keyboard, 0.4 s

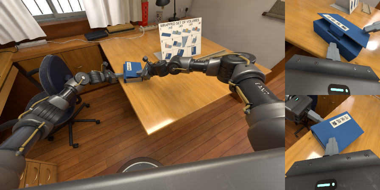R -30 475 587, -68 54 49, 37 -32 87, 0. L -160 516 613, 65 41 64, 70 0 -71, 0. Base. Camera 542, 0 78 63, 100 0 0

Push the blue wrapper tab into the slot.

R> a6
